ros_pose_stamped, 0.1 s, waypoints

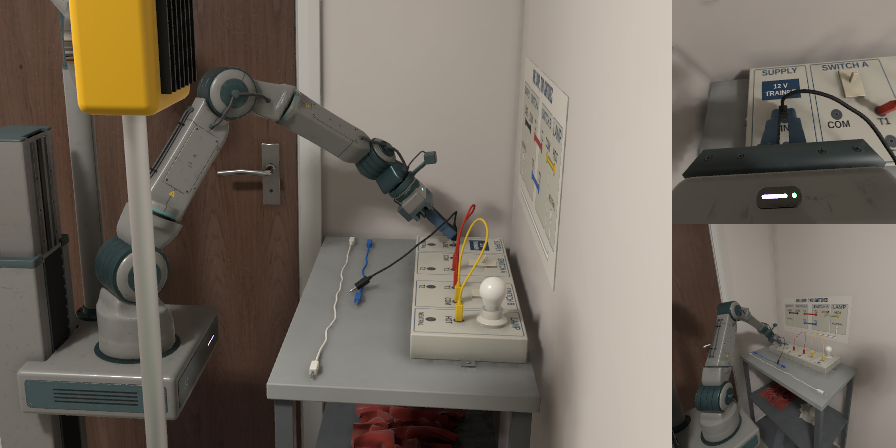R 667 277 937, 72 -1 -69, -1 -100 1, 11. Base. Camera 595 -1491 1482, -9 95 -29, 100 10 0
pose: {position: {x: 0.6674, y: 0.2768, z: 0.9366}, orientation: {x: 0.920, y: -0.003, z: 0.393, w: 0.005}}
gripper: {position: 0.0106}
base: {forward: 0.0000, left: 0.0000, turn_left: 0.000}

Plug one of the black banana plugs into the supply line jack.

pose: {position: {x: 0.6674, y: 0.2769, z: 0.9230}, orientation: {x: 0.921, y: -0.003, z: 0.390, w: 0.007}}
gripper: {position: 0.0000}
base: {forward: 0.0000, left: 0.0000, turn_left: -0.001}
